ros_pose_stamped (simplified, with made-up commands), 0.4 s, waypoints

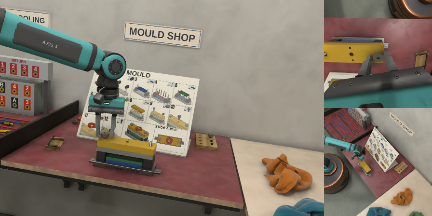R 543 -253 109, 0 -1 -100, -55 84 0, 35. Base. Camera -195 -816 444, 87 43 -24, 47 -88 11
pose: {position: {x: 0.5432, y: -0.2530, z: 0.1087}, orientation: {x: 0.287, y: -0.958, z: 0.003, w: 0.001}}
gripper: {position: 0.0353}
base: {forward: 0.0000, left: 0.0000, turn_left: 0.000}

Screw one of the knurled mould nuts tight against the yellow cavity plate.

pose: {position: {x: 0.5435, y: -0.2529, z: 0.1085}, orientation: {x: 0.748, y: -0.664, z: 0.000, w: 0.001}}
base: {forward: 0.0000, left: 0.0001, turn_left: 0.000}
